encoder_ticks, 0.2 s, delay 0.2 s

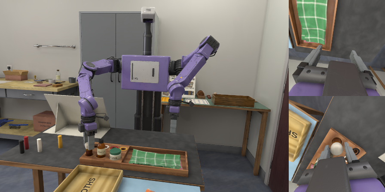R joints 89 17 59 52 -50 -76 96, 633 -174 83, 1 0 -100, -69 -73 0, 49. L joints 132 33 24 114 -51 -52 -26, 453 229 152, -1 0 -100, -100 -3 1, 94. Torso joints 831. Base. Camera 1502 260 533, -96 -18 -20, -19 98 3
3055,2244,2724,2641,1482,1179,3141,49,3546,2424,2317,3340,1469,1460,1751,94,831,0,0,2048

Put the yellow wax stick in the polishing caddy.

3120,2369,2734,2784,1463,1143,3059,49,3545,2423,2317,3339,1469,1461,1751,94,831,0,0,2048
